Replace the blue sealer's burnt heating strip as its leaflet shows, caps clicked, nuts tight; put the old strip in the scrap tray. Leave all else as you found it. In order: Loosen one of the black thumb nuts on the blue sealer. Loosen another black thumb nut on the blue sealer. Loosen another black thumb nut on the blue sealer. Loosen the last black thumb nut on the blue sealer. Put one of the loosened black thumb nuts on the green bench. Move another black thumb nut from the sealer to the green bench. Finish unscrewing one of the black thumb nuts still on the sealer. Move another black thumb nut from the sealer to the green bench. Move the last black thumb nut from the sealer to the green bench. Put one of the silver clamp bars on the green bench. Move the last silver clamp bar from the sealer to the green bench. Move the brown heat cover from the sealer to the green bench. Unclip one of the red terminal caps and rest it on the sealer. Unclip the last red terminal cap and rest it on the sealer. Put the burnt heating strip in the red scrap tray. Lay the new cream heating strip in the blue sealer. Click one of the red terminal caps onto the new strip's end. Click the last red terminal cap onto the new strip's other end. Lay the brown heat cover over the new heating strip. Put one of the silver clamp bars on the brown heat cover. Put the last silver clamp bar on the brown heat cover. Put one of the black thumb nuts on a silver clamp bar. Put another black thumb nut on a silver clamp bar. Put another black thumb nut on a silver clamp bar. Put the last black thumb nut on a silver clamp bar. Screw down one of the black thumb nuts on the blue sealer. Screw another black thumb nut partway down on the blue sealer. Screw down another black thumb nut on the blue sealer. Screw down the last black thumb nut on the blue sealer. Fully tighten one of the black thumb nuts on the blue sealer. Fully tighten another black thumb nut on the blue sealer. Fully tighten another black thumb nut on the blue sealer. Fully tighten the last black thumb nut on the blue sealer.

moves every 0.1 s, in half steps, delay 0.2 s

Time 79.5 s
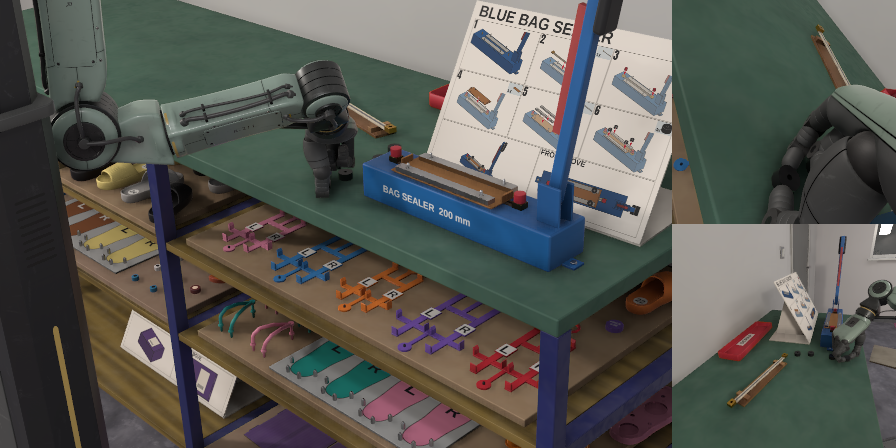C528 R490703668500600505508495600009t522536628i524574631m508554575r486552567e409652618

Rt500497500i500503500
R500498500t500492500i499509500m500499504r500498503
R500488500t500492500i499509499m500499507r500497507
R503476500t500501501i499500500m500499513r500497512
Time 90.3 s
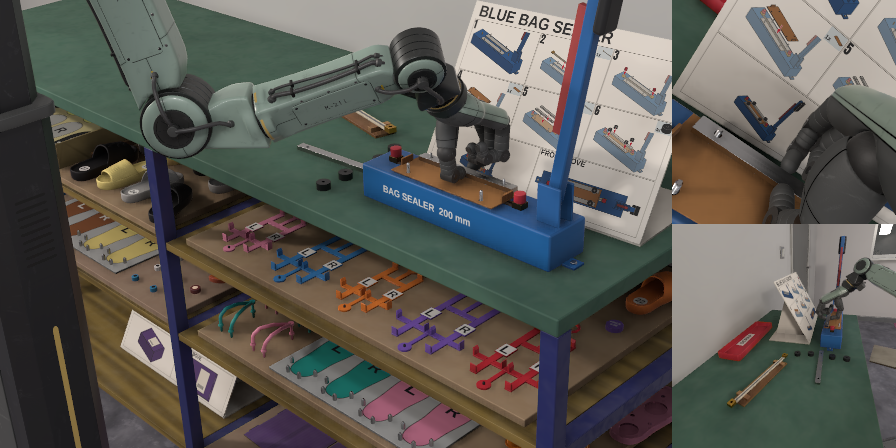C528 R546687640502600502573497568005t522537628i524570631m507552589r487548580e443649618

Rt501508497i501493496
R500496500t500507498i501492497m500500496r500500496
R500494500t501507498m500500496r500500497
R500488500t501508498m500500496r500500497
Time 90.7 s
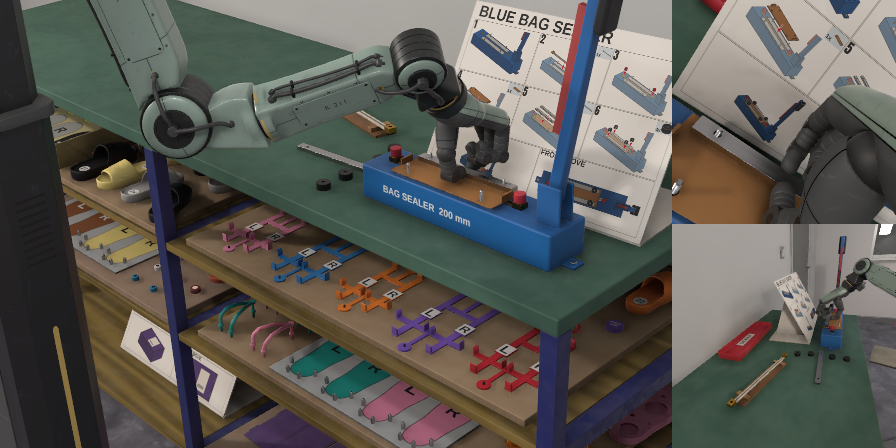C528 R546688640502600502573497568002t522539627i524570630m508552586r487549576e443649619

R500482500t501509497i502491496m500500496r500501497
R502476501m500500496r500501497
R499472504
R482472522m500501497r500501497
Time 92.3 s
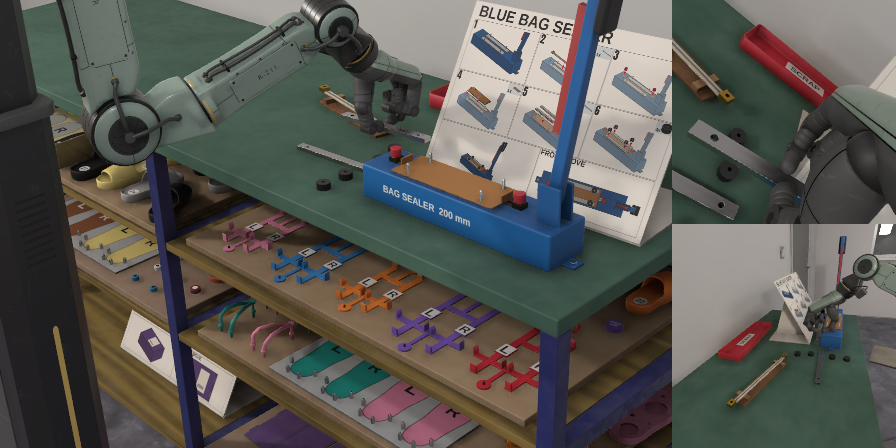C528 R515683681503600502573497568003t522539628i525569631m508554576r486552567e420652621

R437522578
R437524578
R440526577
R440530577503500500500
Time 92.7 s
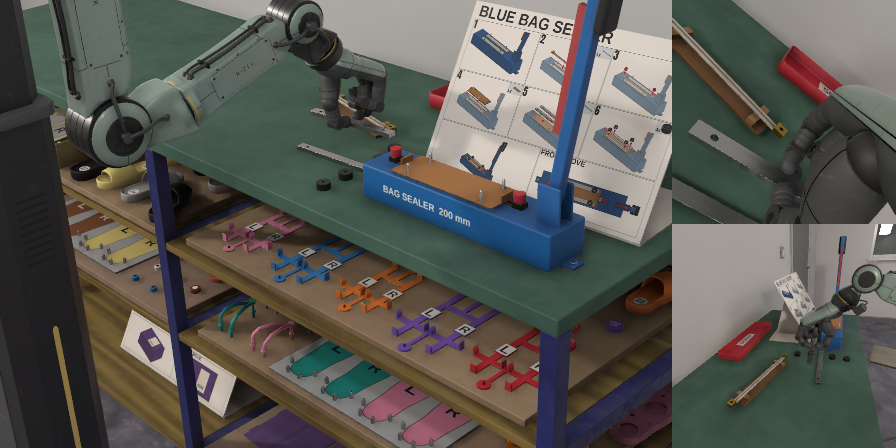C528 R503688696503600502573496569003t522539628i525569631m508554576r486552567e417652619

R442534574
R451538560
R463538545
R481532523
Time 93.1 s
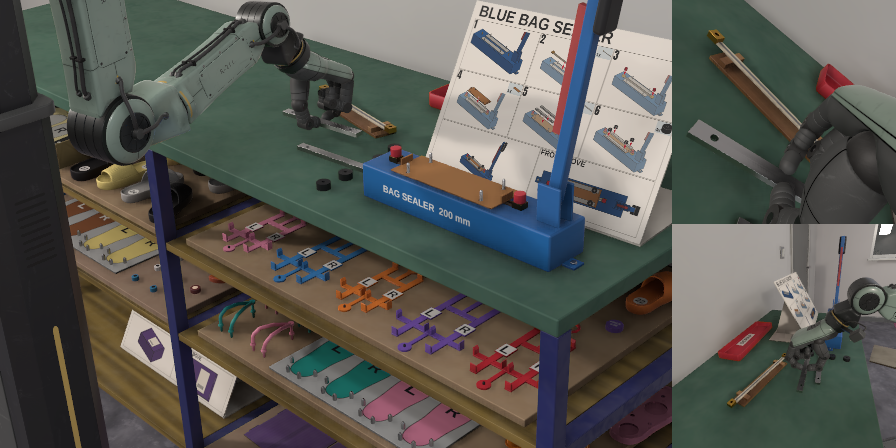C528 R488695716504600503573495568003t522540628i525569631m508554576r486552567e418652621

R496524505
R501514498
R501506498
R500502500
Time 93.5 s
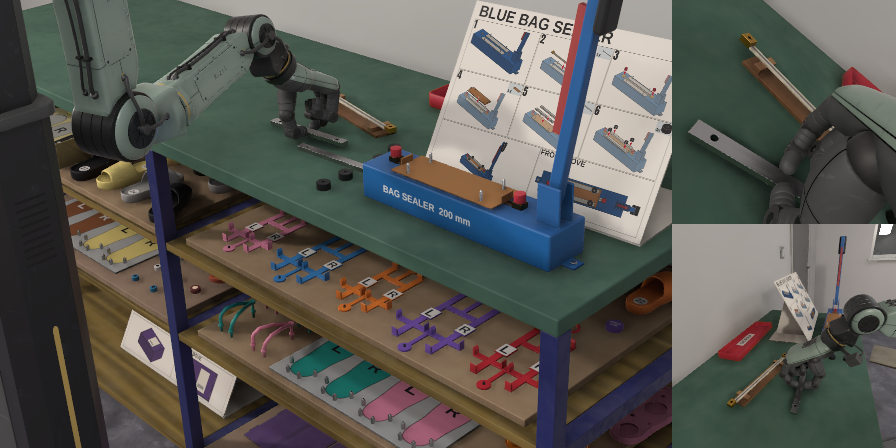C528 R483702722504600503573495569003t522539628i525569631m508554576r486552567e419652622

hold
hold
R500502500t501505498i501495498
R500504500t500500501i500499500
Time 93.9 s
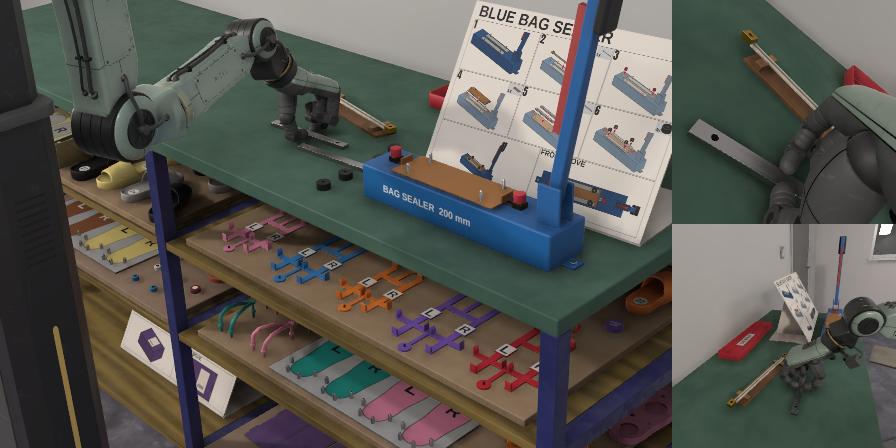C528 R483703722503600504573495569003t522540628i525569631m508554576r486552567e418652622

Rt500499500i500501500
Rt500499500
Rt500499500i500501500
Rt500498500i500502500
R501502498t500494501i499506500m500500501r500500501
R501496498t500492502i498510500m500499506r500498505
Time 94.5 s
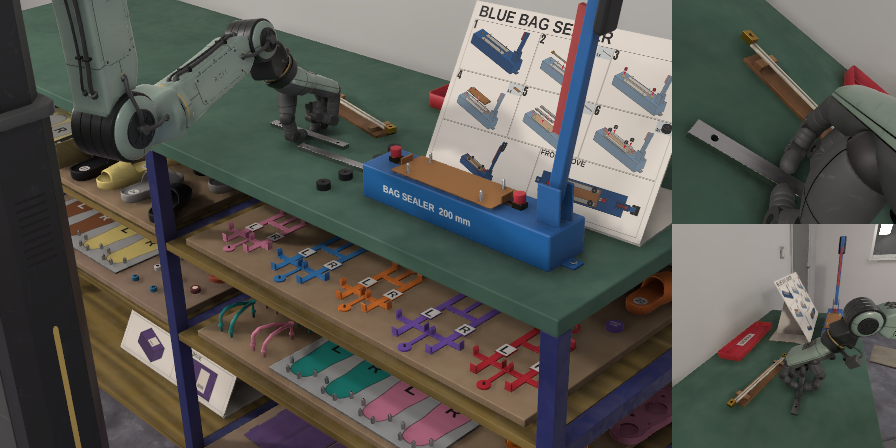C528 R483703722503600504573495569005t522538628i525570631m508554576r486552567e418652622

R500482500t501493501i498510500m500498509r500496508
R500466500t501497500i499504500m500498509r500497508
R500458500t500502499i500499500m500500507r500499507
R500462500t500504500r500500505
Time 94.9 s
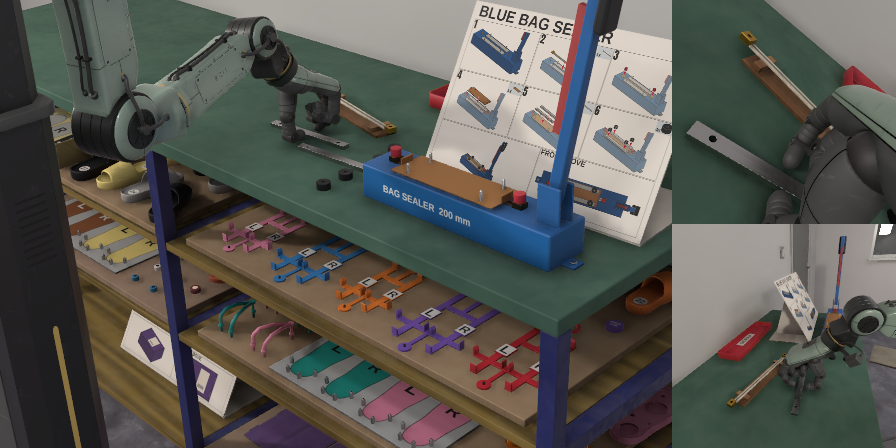C528 R483702722503600504573495569016t522531630i523579631m508553581r487550572e418652622

R500478500m500501503
Rt500502500
hold
R500500500
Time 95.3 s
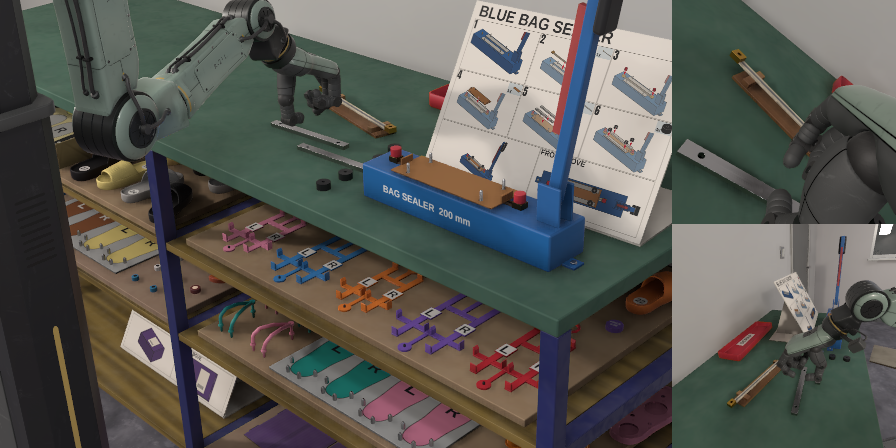C528 R483694722503600504573495569013t523534629i523579631m508552588r487549579e419652623

hold
Rt500497505i499505507m499500505
Rt500484515i500519517m498504525
Rt500468519i501536518m498531550
Rt499461513i506538510m500561552
Rt499469504i503524502m502565533
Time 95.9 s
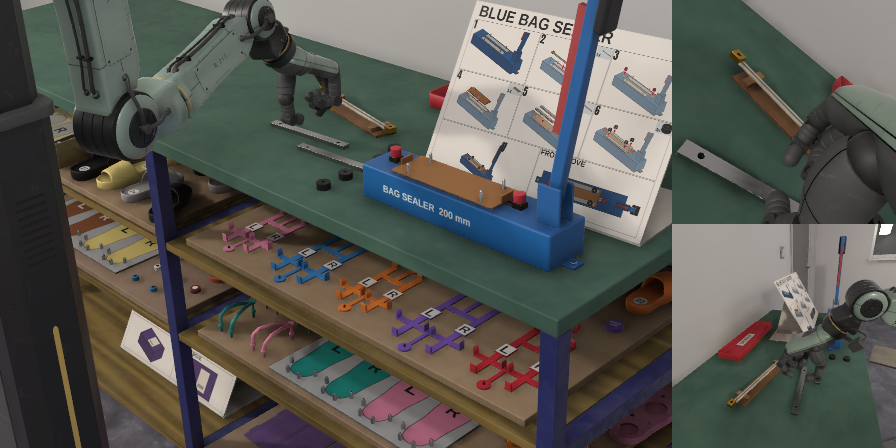C528 R483694722503600504573495569020t523530635i522586640m507552598r487549579e419652623

Rt497484499i506510499m502541509
Rt498494498m501519500
hold
Ri501501500
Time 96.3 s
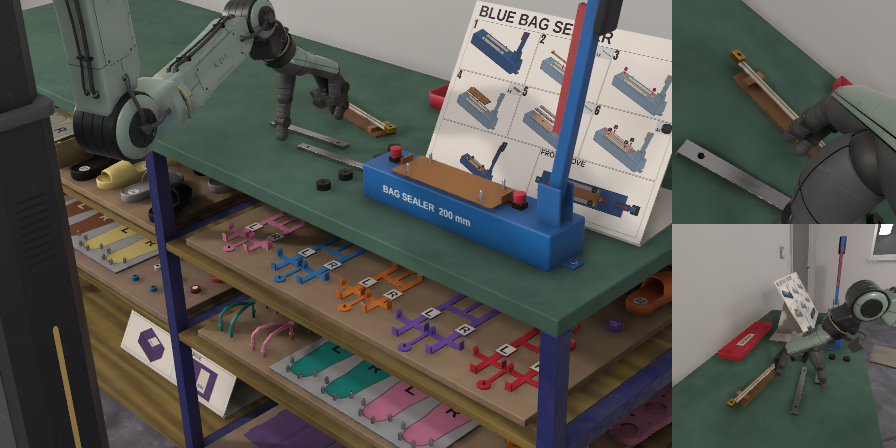C528 R483694722503600504573495569109t522490648i527623650m508614651r487549579e419652623

hold
R503494497t500509502i500494501m500496500
R509482486t500512502i500490501m500493500
R520472470t500514501i500488500m500490500
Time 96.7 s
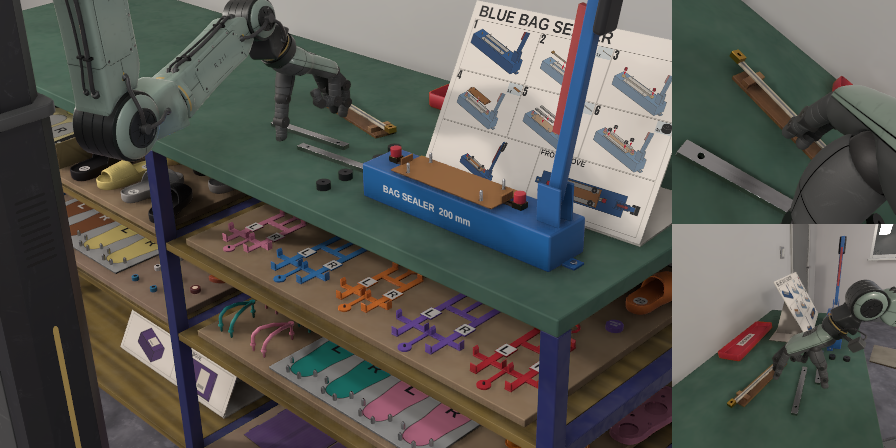C528 R483694722503600504573495569115t520487647i531626649m508625650r487549579e419652623

R536468449t500512500i500490500m500490500
R546470434499500502500t499511500i500490500m500489500
R551472428t499510500i500490500m500489500
R552476426t500508500i500489500m500489500
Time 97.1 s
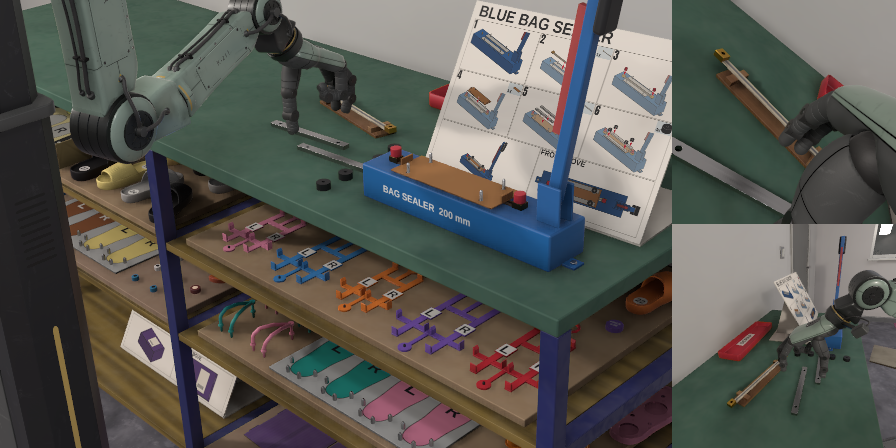C528 R488689715503600504573495569092t520503649i530612650m508615650r487549579e418652621

R552480424497500500500i500496500m500489500
R552480424t500503500i500496500m500495500
R552480426t500503500i500496500m500495500
R553484425497502500500t500503500i500497500m500499500
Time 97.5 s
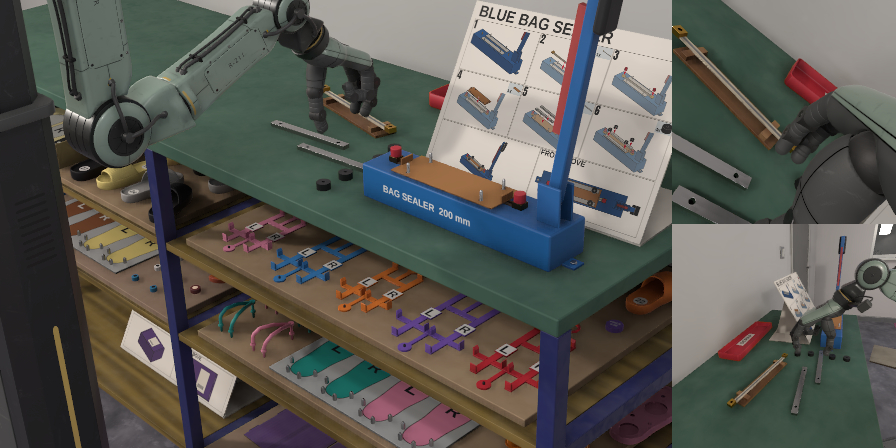C528 R499683698502600503572496569068t520513649i530600650m508601650r487549579e416652619

R553486425t500499500i500499500
R553486425t500501500i500499500m500499500
R553486425497500500500t500507500i500496500m500496500r500500499
R553488425t500501500i500499500m500499500r500500501
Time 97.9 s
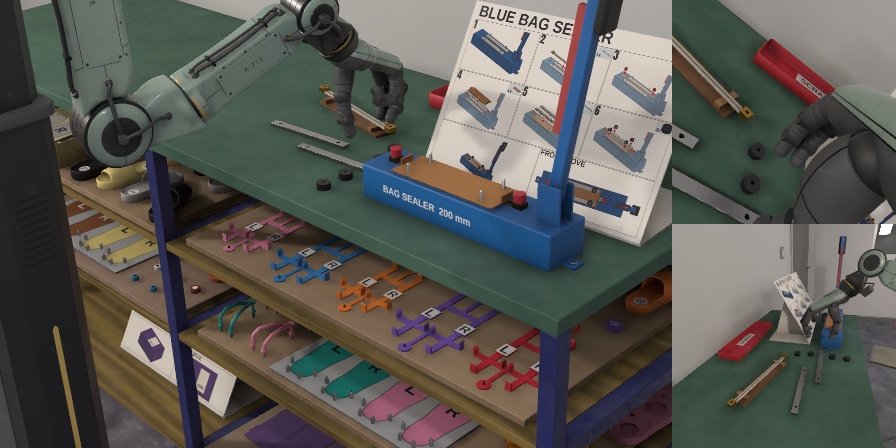C528 R509680684502600503573497569062t520516649i530597650m508597650r487549579e418652620

R553490422
R553492422497502500500r500500501
R552494424
R553496425497500503500
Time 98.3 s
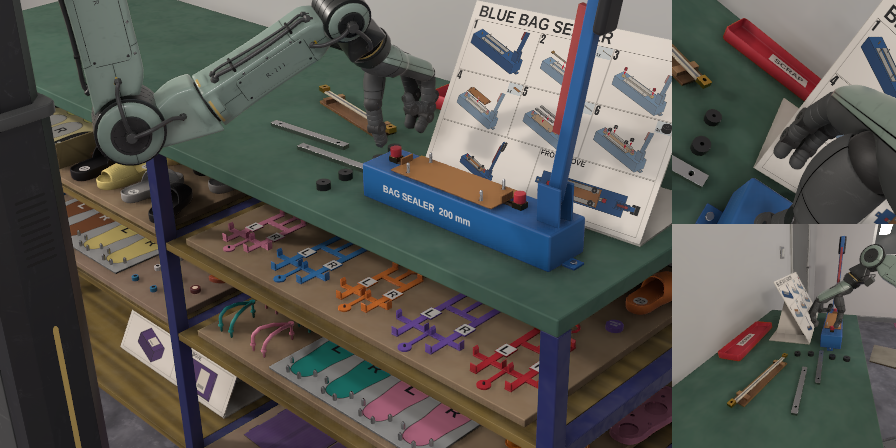C528 R521677666502600502573497569058t520518649i530595650m508595650r487549580e425652621

R555500423
R550506430
R538516443
R526524462497500500500
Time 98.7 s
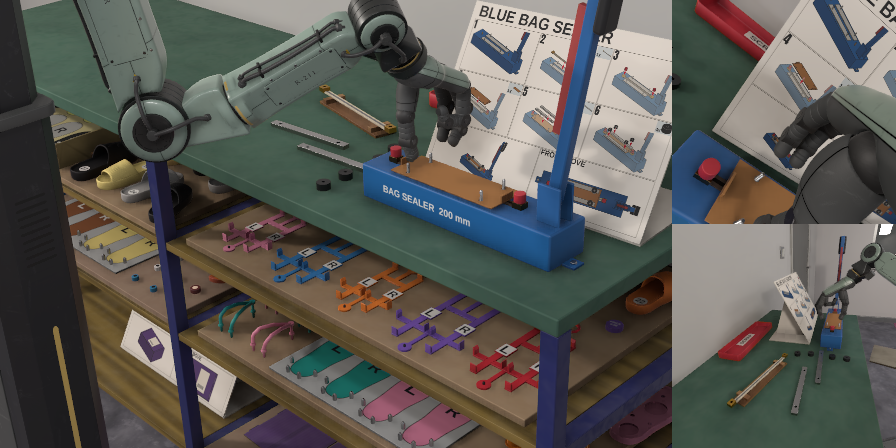C528 R534676647500600501573499569061t519516649i530596650m508596650r487549580e435650620

R511524483
R501520498
R499512502
R500504500
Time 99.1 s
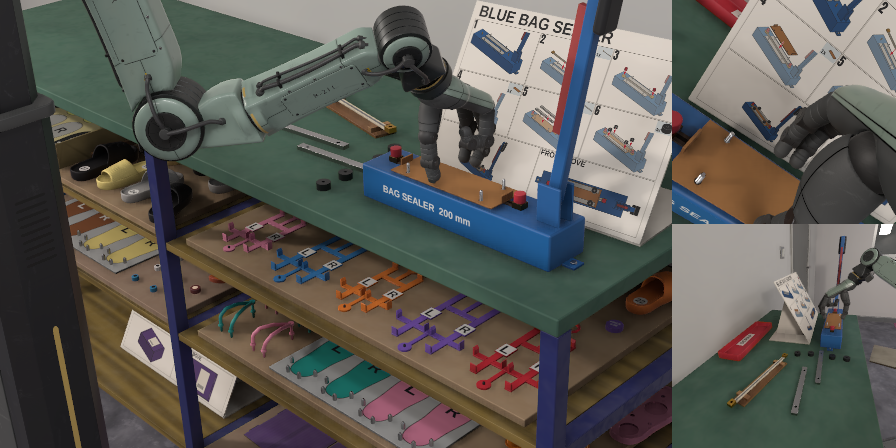C528 R540681637499600501573500569061t519516649i530596650m508596650r487549580e440649618

R500502500
hold
hold
hold
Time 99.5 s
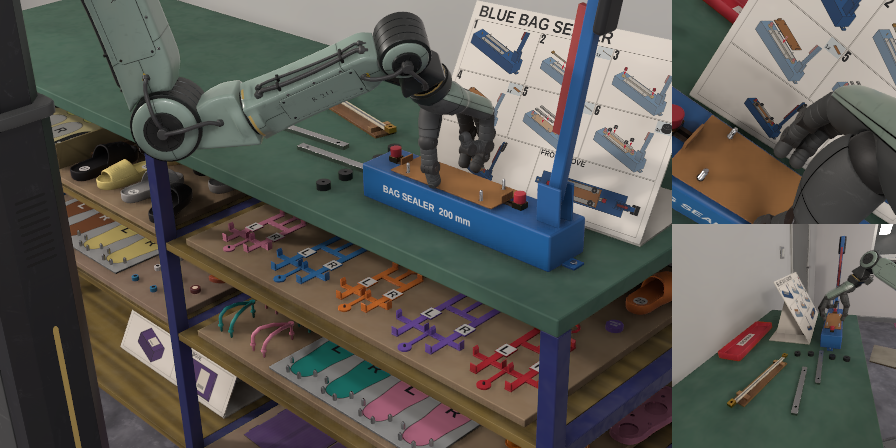C528 R540682638500600500573500569061t519516649i530596650m508596650r487549580e439650618

R500502500t500504500i500497500m500497500
R500504500t500505500i500495500m500495500
Rt500505500i500495500m500495500
R500502500500502500500t500505500i500495500m500495500
R500502500500504500500i500495500m500495500
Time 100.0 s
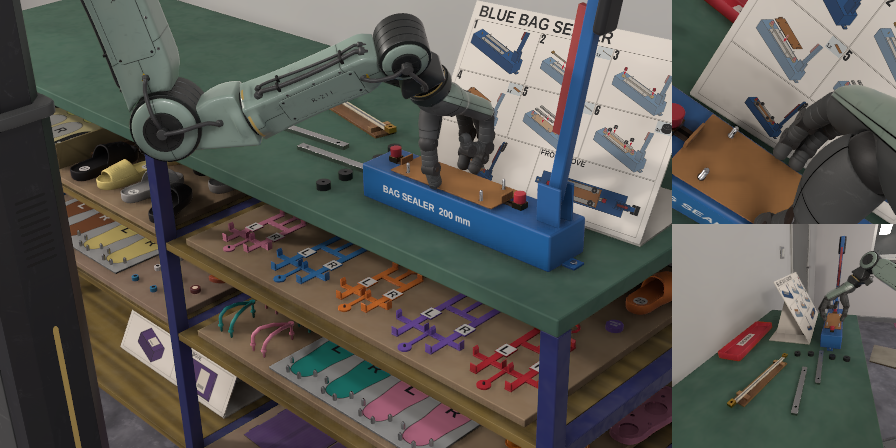C528 R540683638500600500573500569055t519519649i530593650m508593650r487549580e439650618

R499502502500506500500t500504500i500495500m500495500
R497502500t500499500i500494500m500499500
Ri500494500
Rt501504499i500498499m500497499
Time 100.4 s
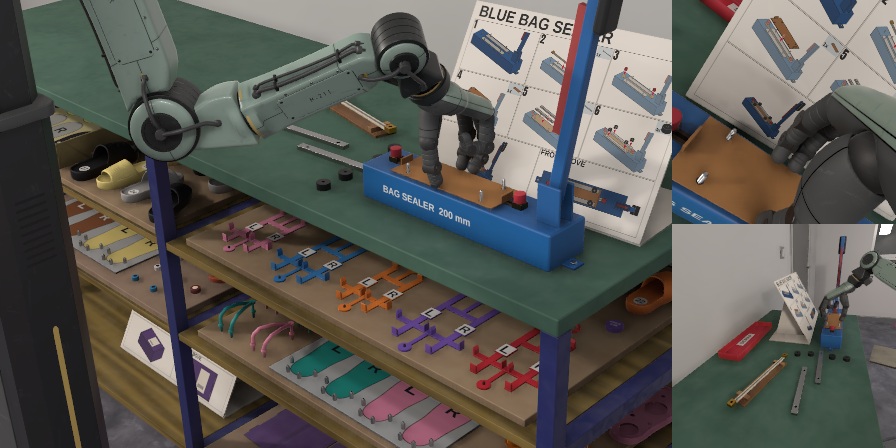C528 R540682638500600500575500566049t519520649i530587650m508591650r487549580e439650618

R498500499t501510499i500496499m500495499r500500497
Rt502516498i499493498m500492498r500500496
Rt502517497i499491498
R499498502r500500496
hold
